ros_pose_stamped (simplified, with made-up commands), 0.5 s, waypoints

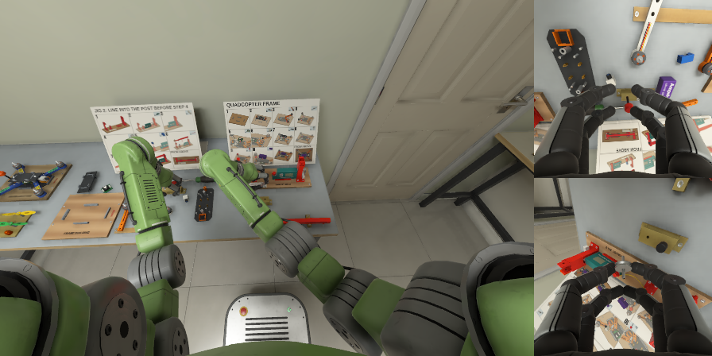R 552 9 116, 33 -51 -79, -20 78 -59, 18, tips 18 -16 146, 18 18 146, -18 6 143, -18 -6 143. L 519 360 115, 18 7 -98, -2 100 6, 21, tips 18 19 147, 18 -18 147, -18 -19 146, -18 19 147. Base. Head -2 54. Camera 107 0 740, 59 -2 -81, -3 -100 0
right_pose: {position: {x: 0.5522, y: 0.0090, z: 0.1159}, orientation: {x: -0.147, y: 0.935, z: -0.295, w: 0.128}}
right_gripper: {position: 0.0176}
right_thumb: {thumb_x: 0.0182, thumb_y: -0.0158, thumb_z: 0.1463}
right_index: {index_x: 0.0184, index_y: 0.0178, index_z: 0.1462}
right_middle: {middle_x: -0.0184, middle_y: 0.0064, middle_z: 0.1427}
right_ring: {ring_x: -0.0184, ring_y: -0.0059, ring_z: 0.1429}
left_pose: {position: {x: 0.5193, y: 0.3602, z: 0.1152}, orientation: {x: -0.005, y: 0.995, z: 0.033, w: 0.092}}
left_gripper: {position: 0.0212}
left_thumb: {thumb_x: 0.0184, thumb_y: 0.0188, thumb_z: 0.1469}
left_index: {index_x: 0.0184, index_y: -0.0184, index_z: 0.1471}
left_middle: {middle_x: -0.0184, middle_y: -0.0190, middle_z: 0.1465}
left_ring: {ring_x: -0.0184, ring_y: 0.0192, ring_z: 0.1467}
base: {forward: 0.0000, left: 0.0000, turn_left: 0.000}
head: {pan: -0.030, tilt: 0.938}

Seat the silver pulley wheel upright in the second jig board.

right_pose: {position: {x: 0.5651, y: 0.0172, z: 0.1150}, orientation: {x: -0.433, y: 0.848, z: -0.291, w: 0.098}}
right_gripper: {position: 0.0029}
right_thumb: {thumb_x: 0.0182, thumb_y: -0.0051, thumb_z: 0.1423}
right_index: {index_x: 0.0184, index_y: 0.0011, index_z: 0.1402}
right_middle: {middle_x: -0.0184, middle_y: 0.0013, middle_z: 0.1403}
right_ring: {ring_x: -0.0184, ring_y: -0.0009, ring_z: 0.1410}
left_pose: {position: {x: 0.5194, y: 0.3602, z: 0.1152}, orientation: {x: -0.005, y: 0.995, z: 0.033, w: 0.092}}
left_gripper: {position: 0.0213}
left_thumb: {thumb_x: 0.0184, thumb_y: 0.0181, thumb_z: 0.1470}
left_index: {index_x: 0.0184, index_y: -0.0185, index_z: 0.1471}
left_middle: {middle_x: -0.0184, middle_y: -0.0187, middle_z: 0.1465}
left_ring: {ring_x: -0.0184, ring_y: 0.0197, ring_z: 0.1470}
base: {forward: 0.0001, left: 0.0002, turn_left: 0.000}
